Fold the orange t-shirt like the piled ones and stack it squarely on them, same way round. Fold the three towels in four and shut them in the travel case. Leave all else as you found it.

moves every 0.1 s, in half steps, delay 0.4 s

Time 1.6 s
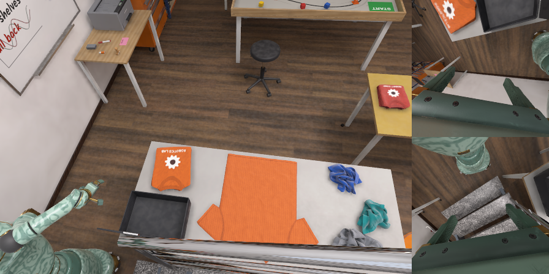C558 R277836259499600501549500587110e234786201 L324821377489584553437536431110e275772303

L491486520
L498496503504500501500
hold
hold
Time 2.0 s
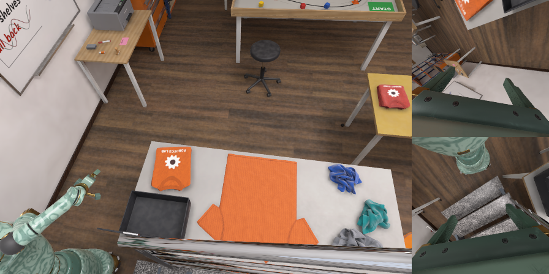C558 R277836259499600501549500587110e234786201 L320813389488570571431545443110e275773301

B500501501
B499505503
B498511505
B497517507
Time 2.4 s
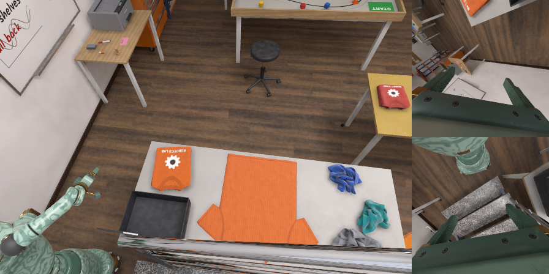C558 R277836259499600501549500587110e234786201 L320813391487567573431547445110e276774300

B497523510
B496528513
B495532515
B494536517
